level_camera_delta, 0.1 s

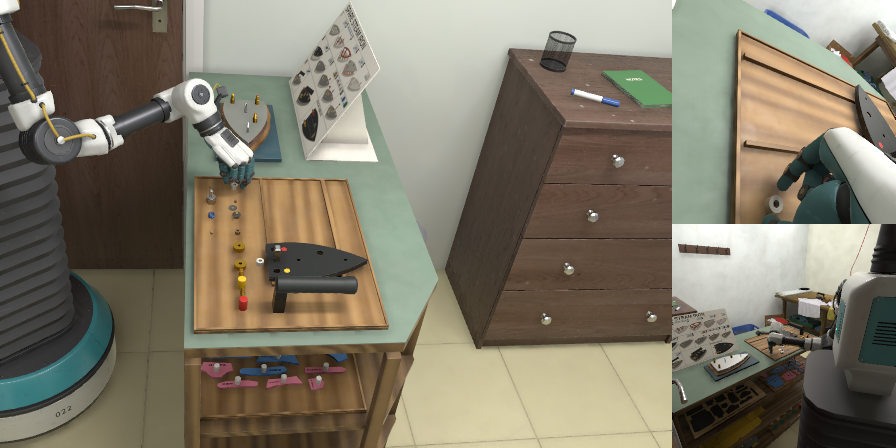R -110 952 1345, 0 100 0, 93 0 -36, 14, tips 15 26 124, 15 66 125, 6 43 74, -10 40 66, -21 39 60. Base. Camera 979, 8 61 79, 99 -13 0

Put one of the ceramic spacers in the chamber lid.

R500504500500500500501t500500500i500500500m500500500r500500500l501500500 B500500500
